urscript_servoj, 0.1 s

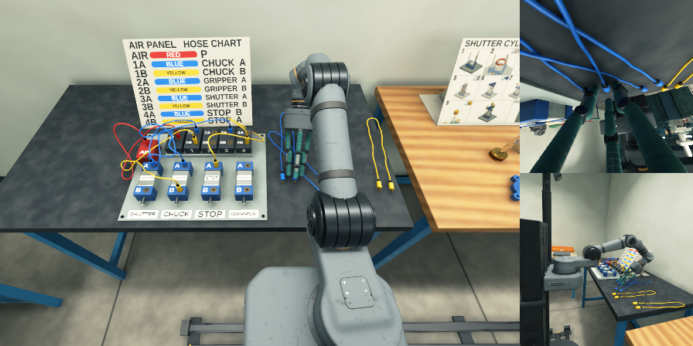R joints -6 4 62 67 -35 119 116, 480 53 24, -71 7 -70, 27 -89 -36, 32. Torso joints 716. Base. Head 0 55. Camera 11 169 689, 57 0 -82, 0 -100 0
servoj([-0.0993, 0.0630, 1.0775, 1.1654, -0.6094, 2.0763, 2.0166])
rq_move(192)
set_torso([0.716])
set_base([0.000, 0.000, 0.0000])
set_head([-0.0017, 0.9600])

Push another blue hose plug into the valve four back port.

servoj([-0.1016, 0.0658, 1.0798, 1.1695, -0.6020, 2.0626, 2.0219])
set_base([0.000, 0.000, -0.0001])
